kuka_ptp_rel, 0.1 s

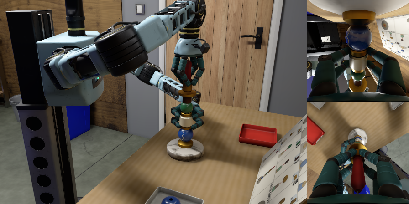R joints 114 46 -89 102 111 -105 -150, 438 -178 259, 0 0 -100, -88 -48 0, 4, tips 19 -10 131, 19 10 131, -19 8 130, -19 -10 131. L joints 56 15 -77 74 -26 45 -8, 438 -175 115, -21 -98 0, 98 -21 0, 30, tips 19 24 130, 19 -22 130, -19 -26 131, -19 27 130. Torso joints 580. Base. Camera 339 -1013 495, -1 94 -35, 100 1 -1

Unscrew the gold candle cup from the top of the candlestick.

R: PTP_REL {A1 0.24, A2 -0.04, A3 -0.36, A4 -0.15, A5 0.27, A6 0.11, A7 5.88}
R: GRIP(15.4)
R: SET_thumb({thumb_x -0.1, thumb_y -4.0, thumb_z 0.0})
R: SET_index({index_x 0.0, index_y 4.0, index_z 0.0})
R: SET_middle({middle_x 0.0, middle_y 4.0, middle_z 0.0})
R: SET_ring({ring_x 0.0, ring_y -3.2, ring_z 0.0})
L: GRIP(15.5)
